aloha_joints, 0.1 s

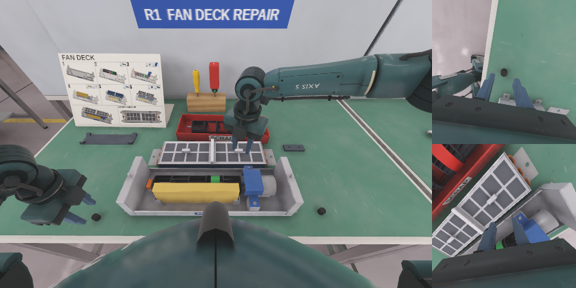R joints 101 26 -108 98 -82 77 -81, 449 -81 114, -1 -1 -100, -49 -87 1, 34. L joints 110 96 -127 137 -105 78 -46, 271 348 60, 2 -1 -100, 100 0 2, 40. Torso joints 368. Base. Head 0 47. Camera 109 0 496, 68 0 -73, 0 -100 0
[1.916, 1.668, -2.219, 2.395, -1.825, 1.368, -0.804, 0.36, 1.759, 0.450, -1.876, 1.719, -1.429, 1.342, -1.408, 0.30, 0.368, 0.000, 0.000, 0.000, -0.002, 0.821]

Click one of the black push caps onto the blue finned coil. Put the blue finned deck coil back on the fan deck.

[1.916, 1.666, -2.220, 2.393, -1.824, 1.366, -0.805, 0.36, 1.707, 0.303, -1.859, 1.543, -1.435, 1.331, -1.663, 0.30, 0.369, 0.000, 0.000, 0.000, 0.001, 0.820]
